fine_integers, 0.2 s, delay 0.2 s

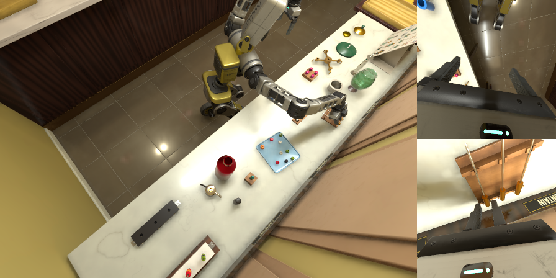R 488 -544 867, 42 -34 -84, 83 52 20, 23. L 278 27 1124, 0 0 -100, 0 100 0, 110. Base. Camera -476 -832 1905, 14 35 -92, 96 -29 4
48806,-54364,86673,13030,22144,-1112,2336,27818,2669,112403,-1,31408,-13,11000,0,0,0

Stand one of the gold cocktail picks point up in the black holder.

48983,-54181,85004,12930,22200,-1075,2336,27845,2692,112394,-2,31410,-17,11000,-25,8,0
